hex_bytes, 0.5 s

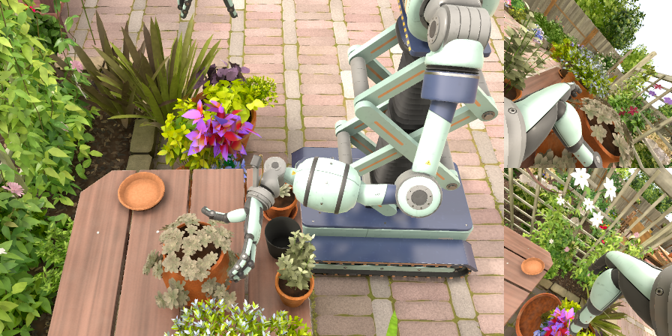R -101 712 1009, 0 100 0, -100 0 4, 96, tips 15 -12 123, 21 106 124, 4 106 125, -13 107 122. L -83 952 532, -91 18 -38, -40 -3 92, 96, tips 15 36 106, 21 -130 107, 4 -131 108, -13 -131 104. Camera 1738, 0 79 61, 100 0 0

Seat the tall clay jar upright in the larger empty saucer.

8008008008008008000008008008008008008008008008008008008007F08448DA81381A7F1015800800800800800800800800800800800800
